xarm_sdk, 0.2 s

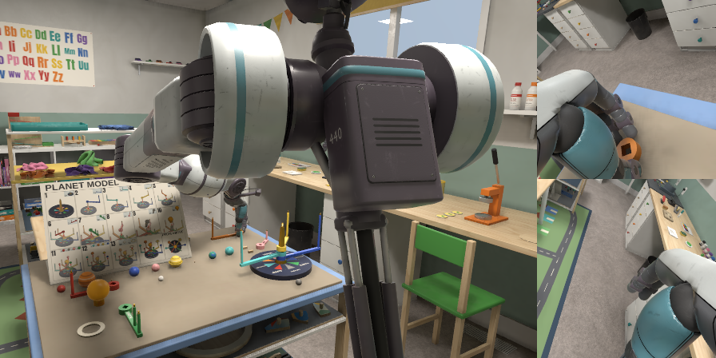R 883 -410 352, 1 0 -100, 100 0 1, 119, tips 21 -14 152, 30 130 154, 6 130 155. L 885 -17 29, -1 0 -100, -95 33 1, 27, tips 21 -32 153, 34 -80 154, 9 -80 154. Camera -546 316 536, 94 -29 -20, -29 -96 3
right.set_servo_cartesian([883.4, -410.1, 351.7, 179.7, -0.1, 90.1])
right.set_gripper_position(850)
right.move_thumb(21.3, -13.6, 151.9)
right.move_index(29.9, 129.6, 153.6)
right.move_middle(5.8, 130.3, 154.5)
left.set_servo_cartesian([884.8, -16.6, 29.2, 179.6, -0.1, -109.0])
left.set_gripper_position(195)
left.move_thumb(21.1, -32.1, 153.2)
left.move_index(33.7, -79.7, 154.5)
left.move_middle(8.6, -79.8, 154.3)

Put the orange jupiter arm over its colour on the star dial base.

right.set_servo_cartesian([884.1, -410.1, 351.5, 179.7, -0.1, 90.1])
right.move_thumb(21.2, -13.5, 151.9)
right.move_index(30.0, 129.5, 153.6)
right.move_middle(5.7, 130.2, 154.5)
left.set_servo_cartesian([885.6, -16.3, 27.5, 179.8, 0.0, -108.9])
left.set_gripper_position(78)
left.move_thumb(21.2, -34.4, 152.9)
left.move_index(33.7, -75.2, 154.5)
left.move_middle(8.7, -78.3, 154.3)
